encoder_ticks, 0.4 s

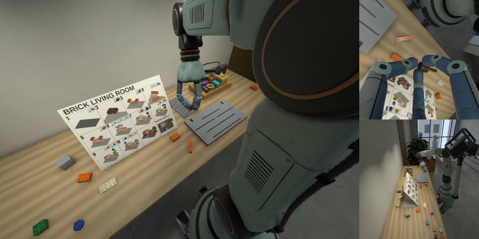R joints 18 -3 100 3 97 -124, 284 -81 1215, -35 14 -93, -23 95 23, 12, tips 0 -11 145, 14 6 146, -14 7 145. Torso joints 281. Base. Head -36 49. Camera 34 162 1529, 53 -39 -75, -59 -80 0
2253,2018,3184,2088,3157,634,12,0,-11,145,14,6,146,-14,7,145,281,0,0,2048,1633,2602

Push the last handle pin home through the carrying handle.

2254,2019,3183,2088,3157,633,0,0,-10,144,9,6,144,-9,6,144,281,0,-72,2047,1634,2602
